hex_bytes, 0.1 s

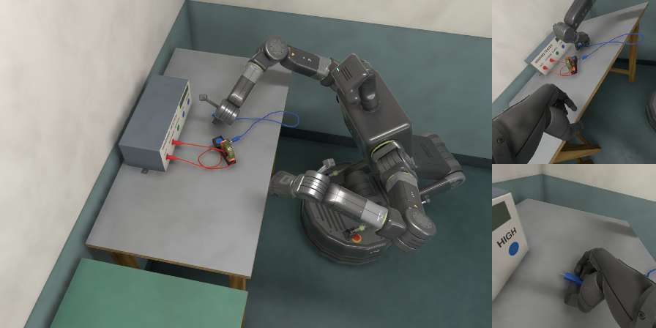R -108 1237 1105, -39 91 16, 38 0 93, 12, tips 17 28 106, 17 66 108, 7 44 74, -10 40 66, -22 39 60. L 132 1115 674, 7 99 8, 74 0 -67, 12, tips 15 -28 124, 15 -66 126, 6 -44 74, -10 -40 66, -21 -39 60. Base. Camera 2056, 1 82 58, 100 -1 0

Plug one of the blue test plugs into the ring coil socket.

800800800800800800F37800800800800800800800800800800800800800800800800800800800800800E06800800800800800800800800800800800800800800800800800800
